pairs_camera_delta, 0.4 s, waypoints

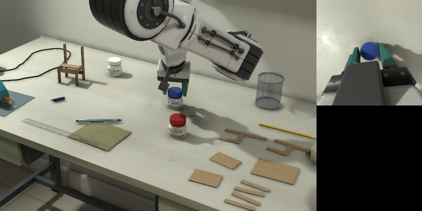R 53 -49 1654, 6 56 82, 99 9 -14, 52. Camera 783, 2 -89 -47

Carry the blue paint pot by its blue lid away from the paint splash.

position x=+0 y=+0 z=+0 rotation rx=+0.0 ry=+0.0 rz=-0.1 grip=-17
